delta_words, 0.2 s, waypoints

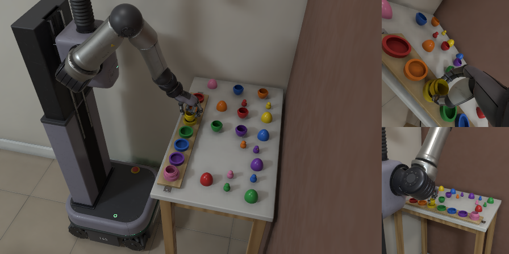R -3 922 1019, 0 100 0, 99 0 -15, 36, tips 12 15 104, 20 64 105, 5 64 105, -8 36 47. Base. Camera 1796, 0 70 72, 100 0 0

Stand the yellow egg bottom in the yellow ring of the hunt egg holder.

R down 11 near 1 tipaway 0 close 14t500506499i500497499m500497499r500499500 B500500500
